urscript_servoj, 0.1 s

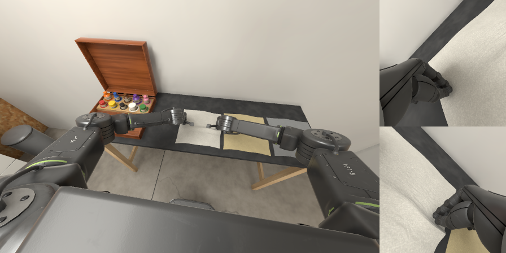R joints 64 28 -99 85 -153 57 -96, 568 -97 853, 0 0 -100, 100 -2 0, 0, tips 12 36 105, 21 41 105, 5 49 105, -8 34 55, -18 33 50. L joints 59 31 -90 84 26 -55 74, 573 112 852, 0 0 -100, -100 3 0, 0, tips 11 -40 104, 20 -40 105, 5 -47 103, -8 -34 54, -18 -33 49. Torso joints 820. Base. Head 8 55. Camera 125 10 1479, 57 8 -82, 14 -99 0
servoj([1.1206, 0.4947, -1.7305, 1.4804, -2.6640, 0.9917, -1.6794]) # right
rq_move(255) # right
set_thumb([0.012, 0.036, 0.105]) # right
set_index([0.021, 0.041, 0.105]) # right
set_middle([0.005, 0.049, 0.105]) # right
set_ring([-0.008, 0.034, 0.055]) # right
set_little([-0.018, 0.033, 0.050]) # right
servoj([1.0233, 0.5410, -1.5794, 1.4715, 0.4584, -0.9624, 1.2887]) # left
rq_move(255) # left
set_thumb([0.011, -0.040, 0.104]) # left
set_index([0.020, -0.040, 0.105]) # left
set_middle([0.005, -0.047, 0.103]) # left
set_ring([-0.008, -0.034, 0.054]) # left
set_little([-0.018, -0.033, 0.049]) # left
set_torso([0.820])
set_base([0.000, 0.000, 0.0000])
set_head([0.1407, 0.9612])

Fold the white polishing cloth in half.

servoj([1.1368, 0.5055, -1.7260, 1.5162, -2.6534, 1.0179, -1.6798]) # right
set_thumb([0.012, 0.040, 0.104]) # right
set_index([0.020, 0.038, 0.105]) # right
set_middle([0.005, 0.045, 0.105]) # right
servoj([1.0344, 0.5500, -1.5729, 1.5036, 0.4655, -0.9884, 1.2883]) # left
set_thumb([0.015, -0.058, 0.094]) # left
set_index([0.016, -0.030, 0.100]) # left
set_middle([0.004, -0.041, 0.101]) # left
set_ring([-0.008, -0.034, 0.052]) # left
set_little([-0.017, -0.033, 0.047]) # left
